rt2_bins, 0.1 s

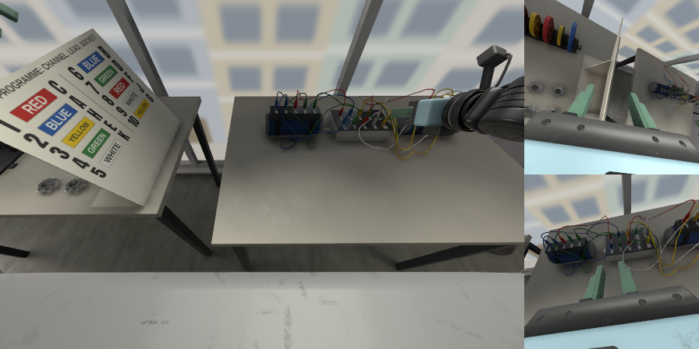R 564 -351 1043, 81 6 -58, 8 -100 0, 25. L 641 527 1201, 49 -33 -81, -1 -93 37, 60. Base. Head 0 54. Camera 186 0 1304, 59 0 -81, 0 -100 0

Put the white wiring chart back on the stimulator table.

0 128 128 128 128 128 128 198 128 128 128 128 128 128 115 128 128 128 128 128
